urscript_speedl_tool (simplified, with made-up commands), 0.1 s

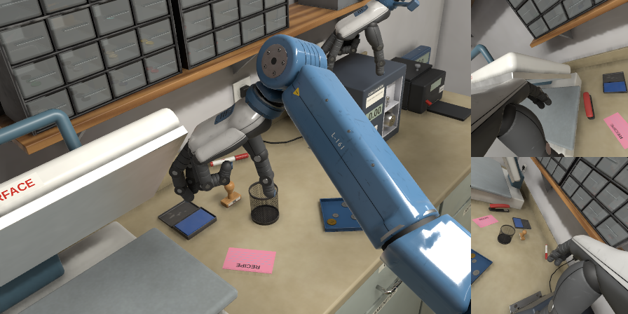R 291 531 1224, -1 100 0, -100 -1 6, 127, tips 21 -8 176, 34 138 179, 9 141 178, -14 57 94, -30 55 85. L -59 506 674, 0 100 -1, 99 -1 -12, 126, tips 22 8 176, 33 -137 178, 9 -141 178, -14 -57 94, -30 -55 85. Camera 861, -5 54 84, 100 9 0

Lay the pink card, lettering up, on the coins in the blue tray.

right: speedl(in_tool([0.030, 0.075, 0.011, 0.02, -0.08, 0.31]), a=5)
right: rq_move(47)
right: set_thumb([0.000, 0.034, -0.006])
right: set_index([-0.001, -0.038, -0.007])
right: set_middle([0.000, -0.026, 0.000])
right: set_ring([0.000, 0.000, 0.000])
right: set_little([0.000, 0.000, 0.000])
left: speedl(in_tool([0.070, -0.005, 0.109, -0.06, 0.05, 0.68]), a=5)
left: rq_move(51)
left: set_thumb([0.000, -0.034, -0.006])
left: set_index([0.000, 0.033, -0.001])
left: set_middle([0.000, 0.026, 0.000])
left: set_ring([0.000, 0.000, 0.000])
left: set_little([0.000, 0.000, 0.000])
